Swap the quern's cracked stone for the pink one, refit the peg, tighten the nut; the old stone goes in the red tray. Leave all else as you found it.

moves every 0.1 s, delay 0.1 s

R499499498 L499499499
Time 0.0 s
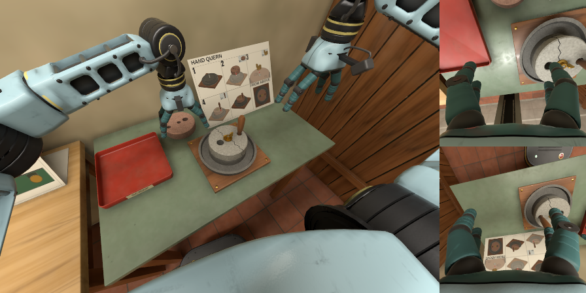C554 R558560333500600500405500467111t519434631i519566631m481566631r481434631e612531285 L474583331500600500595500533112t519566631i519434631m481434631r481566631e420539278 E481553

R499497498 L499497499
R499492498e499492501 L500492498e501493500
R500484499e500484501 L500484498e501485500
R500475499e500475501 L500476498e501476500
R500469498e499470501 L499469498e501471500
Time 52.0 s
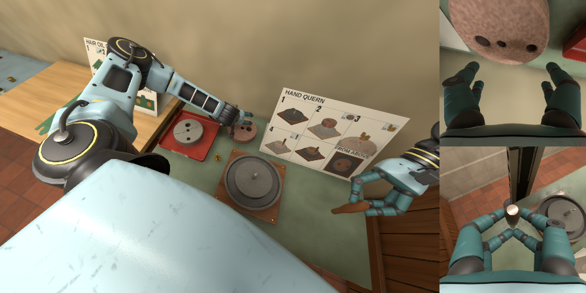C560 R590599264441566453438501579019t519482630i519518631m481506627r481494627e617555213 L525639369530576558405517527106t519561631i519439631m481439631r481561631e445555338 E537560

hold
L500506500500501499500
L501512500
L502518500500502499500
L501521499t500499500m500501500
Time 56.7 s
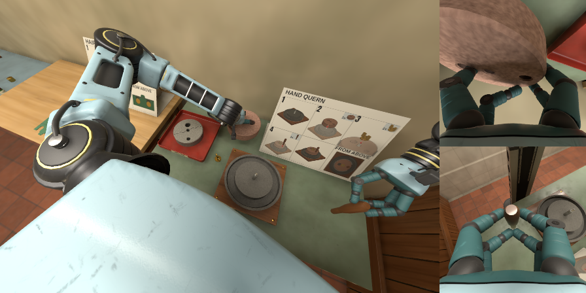C561 R590599264441566453438501579019t519481631i519517630m481506627r481494627e617555212 L521631360523579556403519513091t518549633i519441629m481508617r481537632e443550337 E537560

L494486467500468499500
L494487467500468499500
L495487467500468499500i500565488m500501500
L495487467500468498500
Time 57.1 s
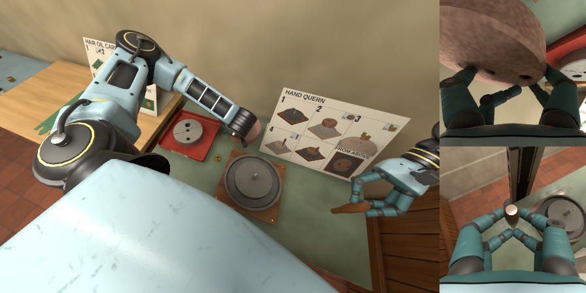C561 R590599264441566453438501579019t519481631i519517630m481506627r481494627e617555212 L518628349498579561406519473091t518548633i519441630m481508618r481536632e453552338 E537560

L494487467500468498500
L494486467500468498500
L494487468500469498500e526500497
L495487468501469498500e527490497
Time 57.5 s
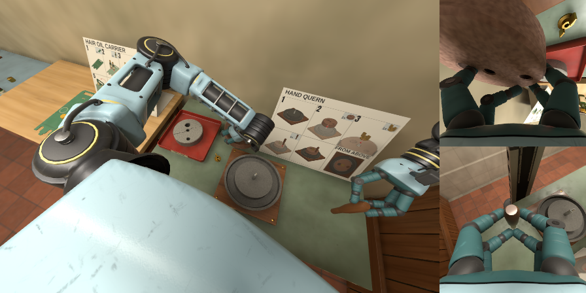C561 R590599264441566453438501579019t519481631i519517630m481506627r481494627e617555212 L515625339476579556422519440091t518549633i519441630m481509618r481536632e463555338 E537560

L495487468501468498500e528484496
L496487468501468499500t500475499i500566487e528481495
Re499502503 L498487468501468499500t500473499i500561490r500461488e526482494
Re499502503 L501488468501468499500e525481493
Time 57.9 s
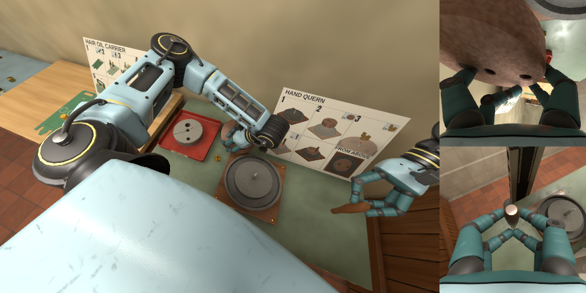C561 R590599264441566453438501579019t519481631i519517630m481506627r481494627e617555212 L513622328458579544448519416091t518549633i519441630m481509618r481536632e473551337 E537560

L504489468501468498500e526481491
Ri501482493 L508490468501468498500e523483491
L511490470502467498500e520493492
L514491471502467499500e517501493
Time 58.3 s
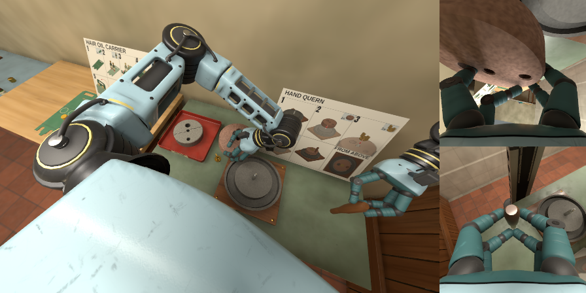C560 R590600264441566453438501579019t519481631i519517630m481506627r481494627e617556213 L513621318444579525482519403091t518548633i519440629m481509618r481536632e481547334 E537560

L516492472502468499500e514504494
L518495474502468499500e514507494
L520496476502468499500e511508495
L522496478502468499500e511508495
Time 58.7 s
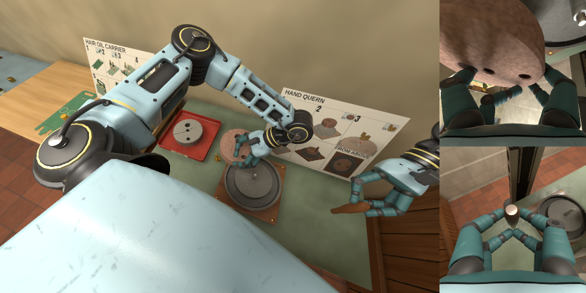C560 R590599264441566453438501579020t519481631i519517630m481506627r481494627e617556213 L518619309439579506515519403091t518548633i519440629m481509618r481535632e486547332 E537560

L523497479502469499500e511507495
L524497480502469499500e510507495
L525497481502468500500e507507496
L524497482502468500500e506508497
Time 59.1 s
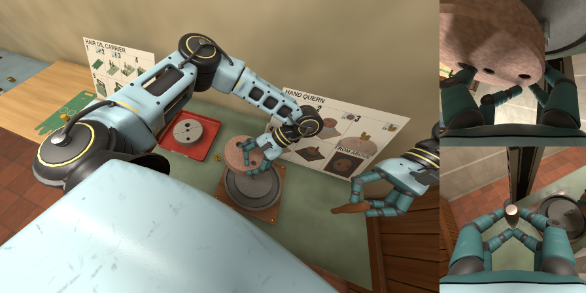C560 R590599264441566453438501579020t519481631i519517630m481506627r481494627e617556213 L526620301442579481553519417091t518548633i519440630m481509618r481535632e488551331 E537560

L524498481502468500500e503507498
L524498481502469500500e501505499
Re500498502 L523497482502470500500e503504498
L520497484502476500500e501507499
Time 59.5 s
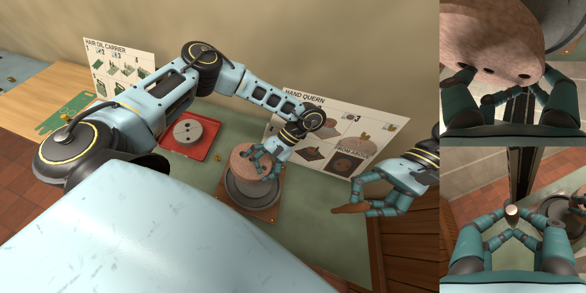C560 R590599264441566453438501579020t519481631i519517630m481506627r481494627e617556213 L535620294453579461579519442091t518548633i519440630m481509618r481535632e489554330 E537560

L516496487502482500500e504505498
L510496491e503504498
L505495496501495501500e506502497
Le504499498
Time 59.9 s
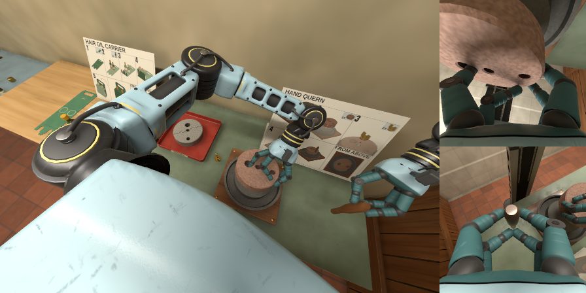C560 R590599264441566453438501579020t519481631i519517630m481506627r481494627e617555213 L541621289463579451591519463091t518547633i519440630m481509618r481535632e488556330 E537560

L499495500
hold
hold
L499498499503500501500
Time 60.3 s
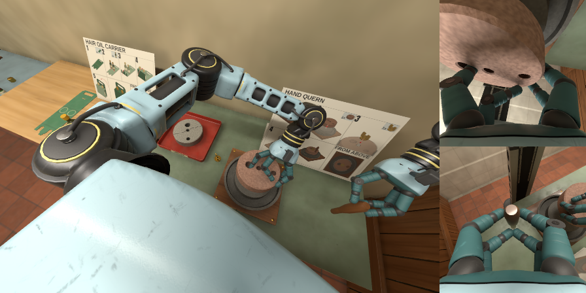C560 R590599264441566453438501579020t519481631i519517630m481506627r481494627e617555213 L542621289464579450591519464091t518547633i519440629m481509618r481535632e488556330 E537560

L499500498504500500500
L499503498506501499500
L499504498506501498500
L500505499505500499500
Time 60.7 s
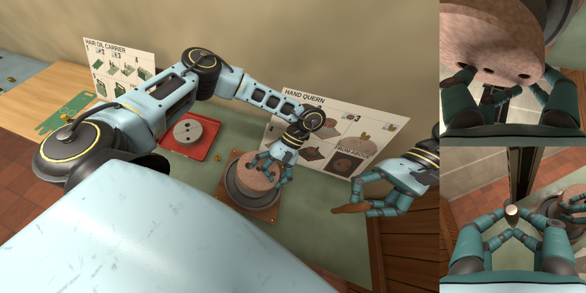C560 R590599264441566453438501579020t519481631i519517630m481506627r481494627e617555213 L542622289465581452592518464091t518547633i519440629m481509618r481535632e488556330 E537560

L499505499
Rt500513495i501482493 L499506500
L499507500
L499509500
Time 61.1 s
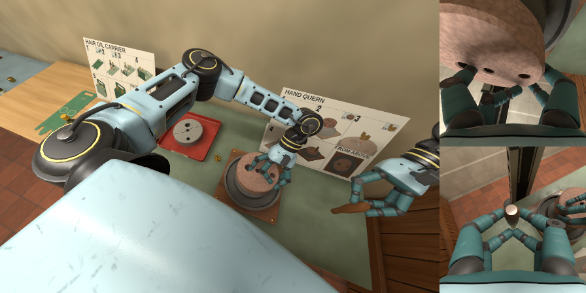C560 R590599264441566453438501579019t519481631i519517630m481506627r481494627e617555213 L542626288467583454592517465091t518547633i519440629m481509618r481535632e488557330 E537560

L499511500
Rt500512496i501481492 L499515500
Ri501481492 L499517500
Ri501481492 L499515500
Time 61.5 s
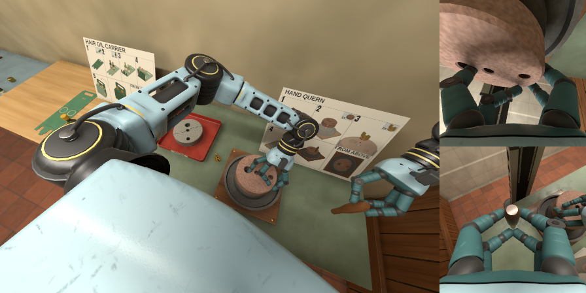C560 R590599264441566453438501579019t519481630i519517630m481506627r481494627e617555213 L542631288467582454592517465091t518547633i519440629m481509618r481535632e489560329 E537560

Ri501481492 L499512500
Ri501481492 L499508500
Ri501481492 L499505500
Ri501481492
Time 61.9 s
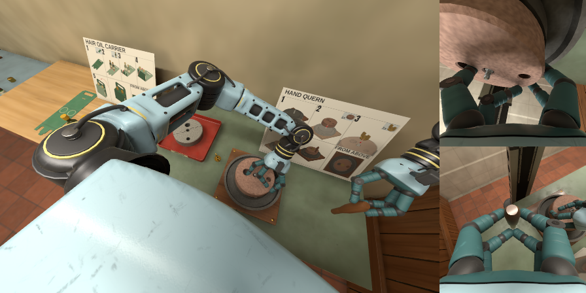C560 R590599264441566453438501579019t519481630i519517630m481506627r481494627e617555213 L542638288467582454592517465091t518547633i519440629m481509618r481535632e490563328 E537560

Ri501481492 L499500500
Ri501481492
Ri501481492
Ri501481492
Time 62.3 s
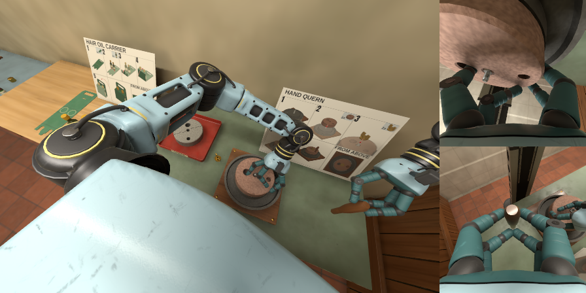C560 R590599264441566453438501579019t519481630i519517630m481506627r481494627e617555213 L542638289467583455592517465091t518547633i519439629m481509618r481535631e491564328 E537560

Ri501481492
Ri501481492 L498505499t500487501i500533502r500481497
Ri501481492 L497504500499500502500t501500500i500499500r500500501
Ri501481492 L496503501497501503500t500502500i500498500m500498500r500502500
Ri501481492 L495502503494501503500t500504500i500497500m500496501r500504500
Ri501481492 L495500505493501503500t500501500i500500501m500497501r500501499
Ri501481492 L495497505492500503500t500503501i500499501m500493504r500503500
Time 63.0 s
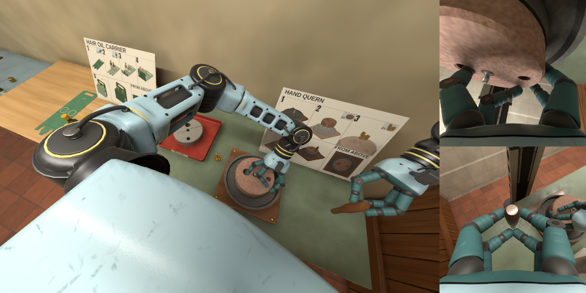C560 R590599264441566454438500579019t519481630i519517630m481506627r481494627e617555214 L542639289465581452592518464098t518550633i519436629m481509616r481538632e491565328 E537560

Ri501481492 L495493504493500502500t500513499i500496501m500463512r500521499
Ri501481492 L496490503t501515498i500496501m500449513r500525498
R496499501i501481492 L497486502498500501500t501513498i500498502m500443511r500523498
R492500504i501481492e499496506 L498481500t501505499m500459504r500509499
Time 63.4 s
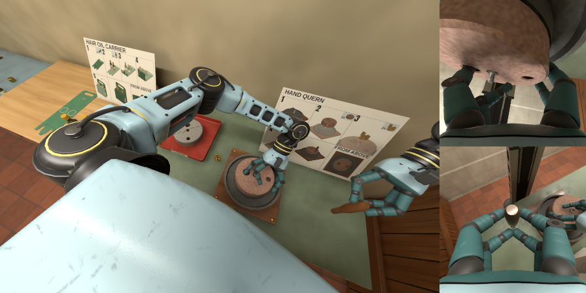C560 R590599264441566453438501579019t519481630i519517630m481506627r481494627e617555213 L541637290463576446591517462110t518562632i519435631m481483628r481554632e490566328 E537560

R483501510i501481492e497494513 L499471498t500497500m500477500r500498500e500483504
R473502519i501481492e494490523 L500459496501499499500t500492500m500490499
R461502528i501481492e490486534 L492457505504495498500t500488500i500513500m500501499r500487501
R452504536i501481492e486486541 L474466519508489495500t500489499m500502499r500494500
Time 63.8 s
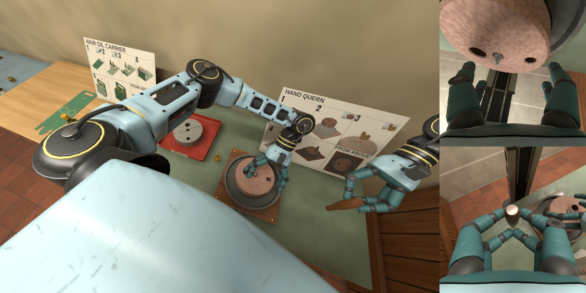C560 R585600267441566453438501579019t519481630i519517630m481506627r481494627e616554217 L541628290463576446591518463112t519563632i519432631m481444632r481561631e489561330 E537560

R444505542i501481492e480493547 L455480535514483492500t500489499m500510499r500488500
R440505545i501481492 L442492544519477491500t500489500i500509499m500510500r500488500
R440505544501501500500i501481492 L438498547523473491500t500488500i500510499m500511500r500488500
R444506539i501481492 L437502547524471493500t500487500i500511500m500512500r500488500
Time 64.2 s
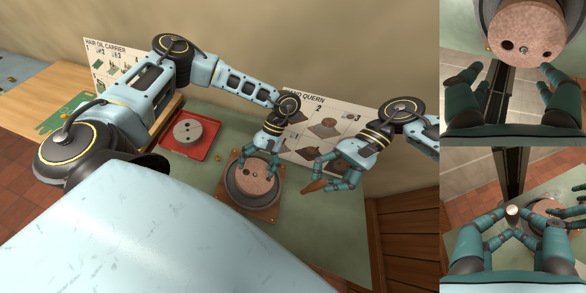C560 R569601280441566453438501578019t519481630i519517630m481506627r481494627e610550231 L530620299478585453597514481087t519549631i519446632m481451631r481549631e469551338 E537560

R455512531i501481492 L439504546526470495500t500488500i500511500m500511500r500488500
R469520522i501481492 L439506546527469498500t500488500i500512500m500511500r500488500
R482526512i501481492 L448519540526471500500t500488500i500511500m500512500r500488500
R492524505i501481492 L461539530523474502500t500488500i500511500m500512500r500488500
